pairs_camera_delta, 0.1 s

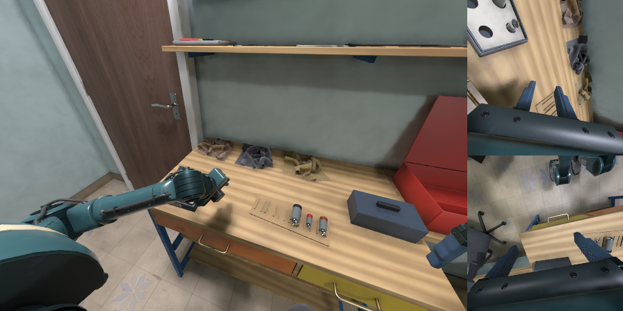R 411 193 272, 0 83 56, -94 -19 28, 110. L -45 112 570, 26 21 94, 69 -72 -3, 38. Base. Head 20 34. Camera 1311, 0 -83 -57

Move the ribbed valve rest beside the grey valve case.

R: position x=+0 y=+0 z=+0 | L: position x=+21 y=+3 z=-6 rotation rx=-2.5 ry=-1.9 rz=-9.2 | base forward=+0 left=+0 turn_left=+0.0
